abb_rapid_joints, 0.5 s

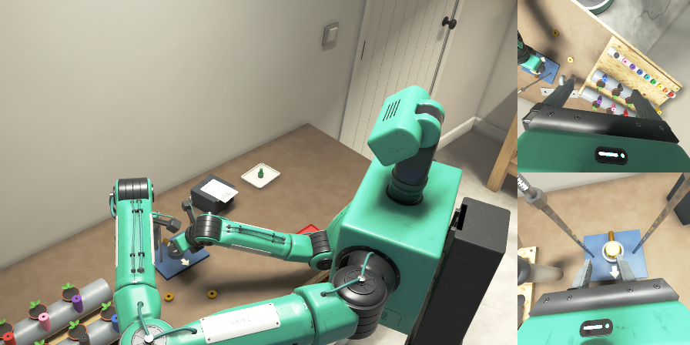R joints 23 -4 -31 90 -23 -86 -131, 665 -60 101, 61 -22 -76, -34 -94 0, 46. L joints 91 47 -82 103 92 -98 55, 585 242 350, 0 0 -100, 0 100 0, 110. Torso joints 721. Base. Camera 14 989 1346, 28 -74 -61, -91 -41 7
T_ROB_R: MoveAbsJ [23.1,-4.4,-31.4,90.0,-23.0,-85.7,-131.3], vmax, fine, tool0;
T_ROB_R: g_MoveTo 46.5;
T_ROB_L: MoveAbsJ [90.7,47.3,-82.0,102.5,92.2,-98.2,55.4], vmax, fine, tool0;
T_ROB_L: g_MoveTo 110.0;
Set_torso [721.3];
Set_base [0.0,0.0,0.0];

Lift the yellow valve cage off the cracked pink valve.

T_ROB_R: MoveAbsJ [25.1,-4.6,-27.5,89.5,-19.6,-91.1,-132.6], vmax, fine, tool0;
